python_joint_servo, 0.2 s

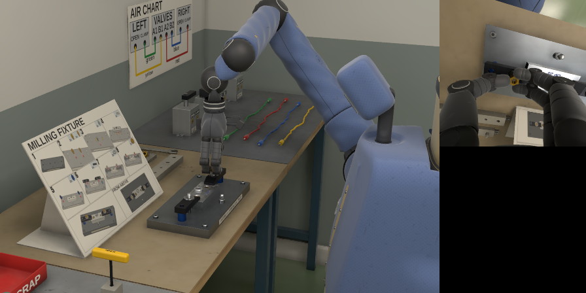R joints 138 26 -98 123 -75 44 99, 511 -11 75, -1 1 -100, -3 100 1, 3, tips 0 -16 159, 15 10 160, -15 10 160. Torso joints 306. Base. Camera 133 1724 766, 19 -92 -33, -98 -21 2
arm.servo_j([2.410, 0.453, -1.704, 2.154, -1.317, 0.765, 1.724])
arm.gripper.move(0.003)
arm.move_thumb(0.000, -0.016, 0.159)
arm.move_index(0.015, 0.010, 0.160)
arm.move_middle(-0.015, 0.010, 0.160)
torso.move(0.306)
base.move(0.000, 0.000, 0.000)

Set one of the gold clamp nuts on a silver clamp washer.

arm.servo_j([2.400, 0.457, -1.692, 2.160, -1.321, 0.755, 2.132])
arm.gripper.move(0.000)
arm.move_thumb(0.000, -0.012, 0.157)
arm.move_index(0.015, 0.007, 0.158)
arm.move_middle(-0.015, 0.009, 0.160)
